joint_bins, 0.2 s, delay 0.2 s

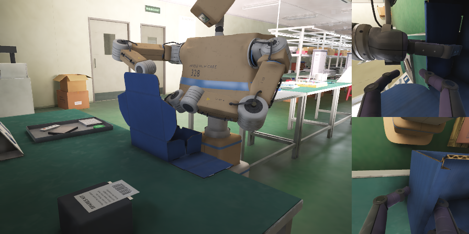R joints 98 23 -117 126 -55 -24 95, 333 -128 823, 22 22 -95, -3 98 22, 4, tips 0 -6 142, 0 14 145. L joints 47 14 -64 99 -36 -15 42, 370 -132 918, 16 -91 -38, 10 39 -91, 41, tips 0 27 145, 0 -31 146. Torso joints 470. Base. Camera 950 749 1159, -65 -73 -23, -75 67 1

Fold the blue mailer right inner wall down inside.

128 128 128 128 128 128 128 0 128 128 128 128 128 128 126 128 127 126 130 129 125 97 128 131 129 128 128 128 128 128 128 128
